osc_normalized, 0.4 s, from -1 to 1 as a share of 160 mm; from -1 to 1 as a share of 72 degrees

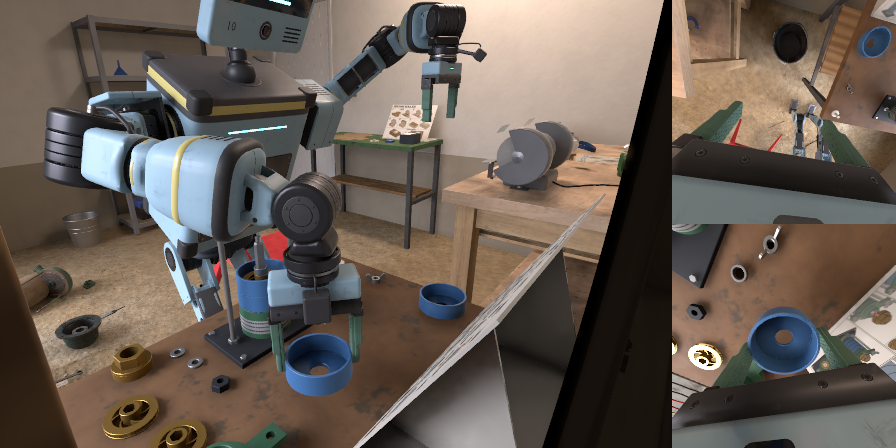R 628 -273 85, 2 0 -100, 63 77 1, 87. L 456 335 349, 0 0 -100, 0 -100 0, 110. Base. Camera 935 -555 422, -65 68 -34, 73 68 -2

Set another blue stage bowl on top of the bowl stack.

[-0.425, 0.125, 0.516, 0.000, 0.000, 0.000, -0.41, 0.000, 0.000, 0.000, 0.000, 0.000, 0.000, -1.00, 0.000, 0.000, 0.000]
